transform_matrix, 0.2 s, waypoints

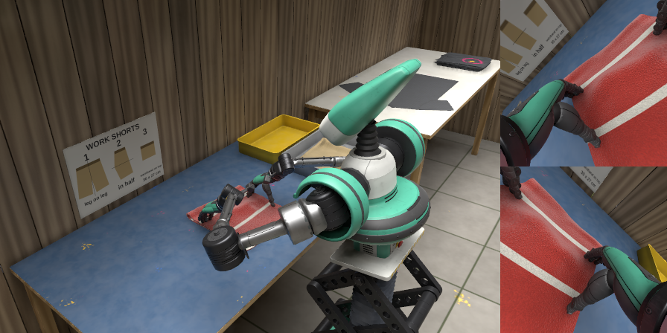R 521 -100 19, 2 1 -100, 100 4 2, 96, tips 15 -12 123, 21 106 124, 4 106 125, -13 107 122, -28 105 102. L 543 133 21, 3 0 -100, -99 13 -3, 96, tips 15 12 123, 21 -104 125, 4 -106 125, -12 -107 122, -28 -104 102. Base. Camera -410 1087 1035, 55 -67 -50, -78 -63 -3
right matrix: -0.044 0.999 0.024 0.521 0.999 0.044 0.009 -0.100 0.008 0.025 -1.000 0.019; gripper: 0.096; thumb: 0.015 -0.012 0.123; index: 0.021 0.106 0.124; middle: 0.004 0.106 0.125; ring: -0.013 0.107 0.122; little: -0.028 0.105 0.102
left matrix: -0.132 -0.991 0.026 0.543 -0.991 0.132 0.000 0.133 -0.003 -0.026 -1.000 0.021; gripper: 0.096; thumb: 0.015 0.012 0.123; index: 0.021 -0.104 0.125; middle: 0.004 -0.106 0.125; ring: -0.012 -0.107 0.122; little: -0.028 -0.104 0.102
base: 0.000 0.000 0.000

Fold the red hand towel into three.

right matrix: -0.044 0.999 0.017 0.521 0.999 0.044 0.002 -0.100 0.002 0.017 -1.000 0.015; thumb: 0.015 -0.013 0.124; index: 0.021 0.105 0.124; middle: 0.004 0.106 0.126; little: -0.029 0.105 0.102
left matrix: -0.132 -0.991 0.026 0.543 -0.991 0.132 -0.001 0.133 -0.003 -0.026 -1.000 0.015; thumb: 0.015 0.013 0.123; index: 0.021 -0.106 0.125; little: -0.028 -0.104 0.103
